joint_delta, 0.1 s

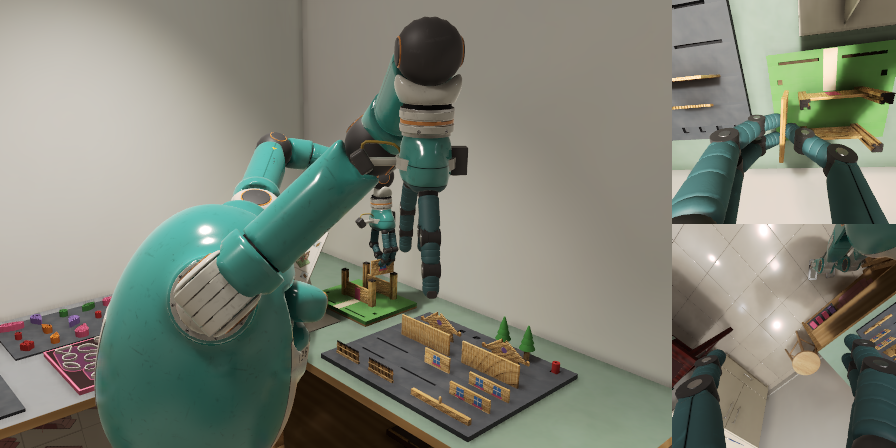R joints 143 16 84 86 49 115 3, 307 -437 525, 0 0 -100, 0 100 0, 126, tips 0 -75 146, 12 74 147, -12 74 147. L joints 93 112 -102 90 -67 71 111, 344 598 159, 3 -7 -100, -51 86 -8, 0, tips 0 8 145, 12 -9 146, -12 -9 146. Torso joints 473. Base. Camera 200 -1184 789, 1 96 -28, 100 -1 0

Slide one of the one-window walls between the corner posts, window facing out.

L482476499415520502509499t500488494i500509497m500509496 B500500500
